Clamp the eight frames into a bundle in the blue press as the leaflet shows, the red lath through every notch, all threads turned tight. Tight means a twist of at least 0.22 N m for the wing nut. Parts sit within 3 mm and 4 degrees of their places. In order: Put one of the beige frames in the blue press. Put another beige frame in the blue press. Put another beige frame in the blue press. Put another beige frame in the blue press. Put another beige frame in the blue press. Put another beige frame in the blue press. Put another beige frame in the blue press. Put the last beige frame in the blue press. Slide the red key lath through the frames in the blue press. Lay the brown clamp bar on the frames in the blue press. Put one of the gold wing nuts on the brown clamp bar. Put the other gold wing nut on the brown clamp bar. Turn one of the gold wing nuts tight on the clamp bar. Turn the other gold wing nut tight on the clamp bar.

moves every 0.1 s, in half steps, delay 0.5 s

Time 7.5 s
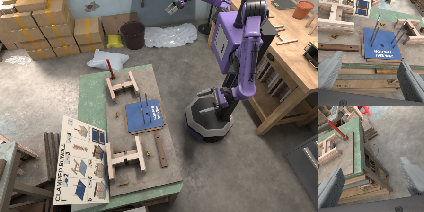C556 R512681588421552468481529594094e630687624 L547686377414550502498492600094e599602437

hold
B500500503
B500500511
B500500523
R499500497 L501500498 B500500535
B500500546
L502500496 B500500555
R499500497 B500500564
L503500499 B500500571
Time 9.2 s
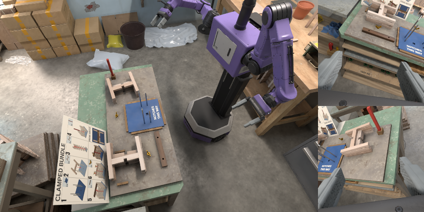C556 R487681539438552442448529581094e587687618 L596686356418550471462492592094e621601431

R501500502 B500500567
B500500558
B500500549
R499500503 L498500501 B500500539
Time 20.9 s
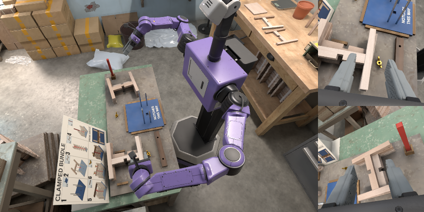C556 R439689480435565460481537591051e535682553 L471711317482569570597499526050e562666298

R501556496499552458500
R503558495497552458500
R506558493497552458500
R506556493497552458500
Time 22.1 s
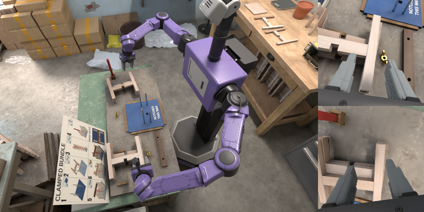C556 R439721478487599500584511553051e500671543 L471725317481567572596499526050e561671298

hold
hold
hold
R501504502
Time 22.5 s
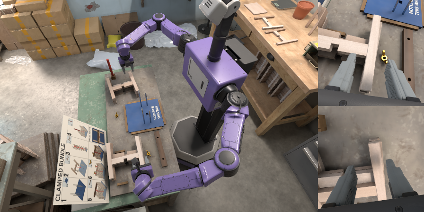C556 R440728477500600500592500539051e496671540 L471725317481567572596499526050e561671298

R503510505
R506520508
R509530511500502500500
R509538511
R508542508
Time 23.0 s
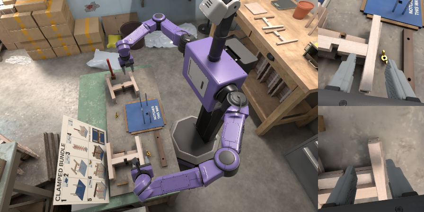C556 R440728477500600500592500538051e496671540 L471725317481567572596499526050e561671298

R503538505
R501534502
R500522500
R501512498
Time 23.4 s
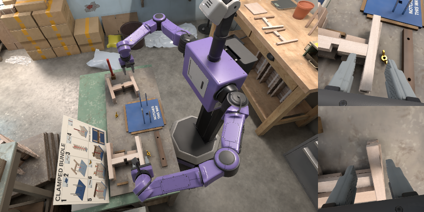C556 R441731479500600500592500538051e497671540 L471725317481567572596499526050e561671298

hold
hold
hold
R500500500498500499460
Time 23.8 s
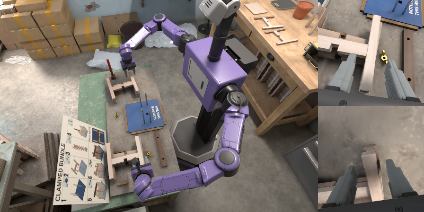C556 R441738480500600500593500538051e498673541 L471725317481567572596499526050e561671298

R500500500498500499460
R499500502500500500463
hold
R502496501
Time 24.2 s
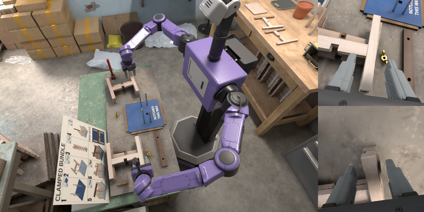C556 R442740480500600500593500538051e497673541 L471725317481567572596499526050e561671298

R502490501
R500478500
R500464500
R500452500
R500446500
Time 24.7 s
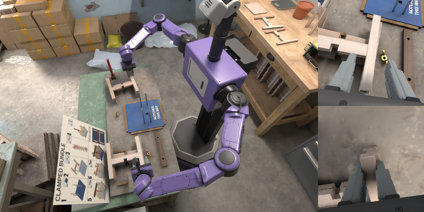C556 R441740480500600500593500538022e498673541 L471725317481567572596499526050e561671298

R500452500
R500464500
R500478500
hold
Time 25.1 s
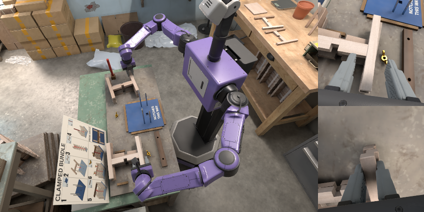C556 R442737480500600500593500538022e498672541 L471725317481567572596499526050e561671298

hold
hold
R501494488498494501500
R502486476498486501500
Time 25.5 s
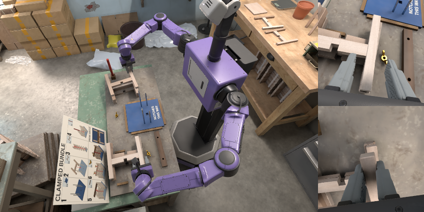C556 R442728480500600500593500538022e498671541 L471725317481567572596499526050e561671298

R504470454498472501500
R505454435500458500500
R504440416500446500500e449484459
R505432406500438500500
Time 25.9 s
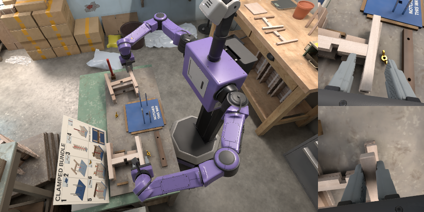C556 R442727480500600500593500538022e498671541 L471725317481567572596499526050e561671298

R504428402498434501500
R502428401498430501500
R501434403498432501500
R504442402500432500500
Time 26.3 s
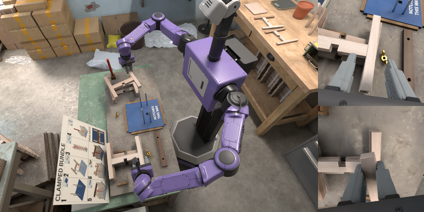C556 R442722471500600500584500555022e495669539 L471725317481567572596499526050e561671298

R507454398500432500500
R510466395498432499500
R515484392498434499500
R518496395498438501500
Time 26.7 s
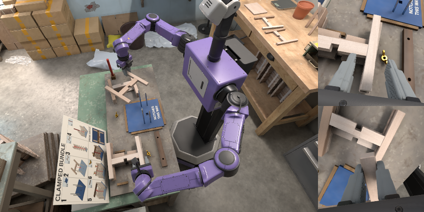C556 R443709454500600500554500584022e484665529 L471725317481567572596499526050e561672298

R519508408498448501500
R515514428498460499500
R510516455498474499500
R504514478
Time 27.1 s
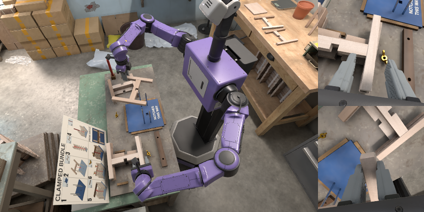C556 R444701436500600501514499599022e476658514 L471725317481567572596499526050e561671298

R502508492
hold
L502500501
R500500500
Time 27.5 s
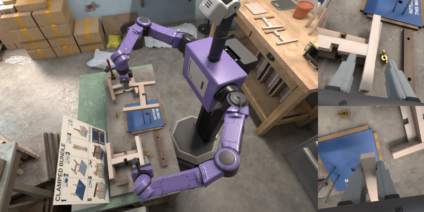C556 R448703420500600501483499599022e471655501 L471725317481567572596499526050e561671298

Re498506499
R499500502499498498500 L500500500
hold
hold
hold
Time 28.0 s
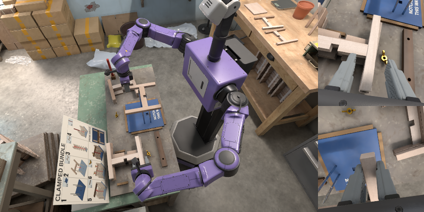C556 R448704418499600500480500598022e470656498 L471725317481567572596499526050e561672298

R502500501 L500504500
R502502501500502500500 L501510502
R504508501 L501522504499502502500
R504514501 L500532506
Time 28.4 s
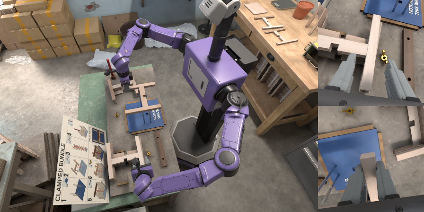C556 R448704418500600500479500598022e470656499 L471725317481567572596499526050e561671298

R504524501 L500540506
R500530500 L501542504
R498538499 L501538502
R498544499 L499532502
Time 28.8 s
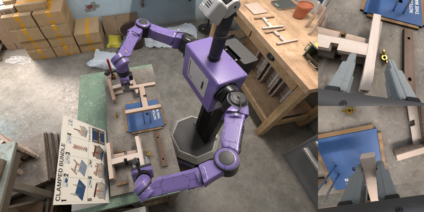C556 R448705418500600500479500598022e470657499 L471727317481567572597499526050e561672298

R498554499 L499522502
R500560500 L500512500
R500568500
R500574500 L500502500500502500460
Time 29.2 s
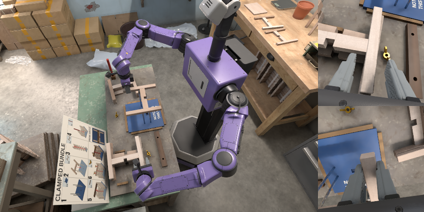C556 R448709418500600500480500598022e470658499 L471734318481567572597500525050e560674299

R500572500 L500500500500502500460
R500572500 L500500500500500500466
R500574500
R500572500e497540497
